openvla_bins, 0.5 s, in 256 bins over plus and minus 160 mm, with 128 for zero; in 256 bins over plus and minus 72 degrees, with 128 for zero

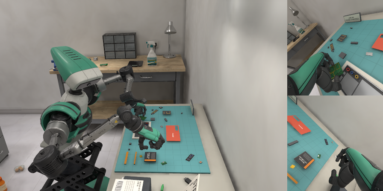R 35 235 985, 4 91 40, 99 -8 10, 16, tips 17 25 106, 17 69 107, 6 43 74, -10 40 66, -22 39 60. L -11 148 1443, 12 92 36, -46 38 -80, 22, tips 16 -21 107, 17 -72 107, 6 -45 64, -10 -42 57, -22 -41 52. Base. Camera 752, -4 -91 -40

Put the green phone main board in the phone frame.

128 128 128 128 128 128 42 128 128 128 128 128 128 128 128 128 128 128 128 128 128 128 124 151 101 127 96 115 18 128 128 128 128 128 128 128 128 128 128 128 128 128 128 128 128 128 128
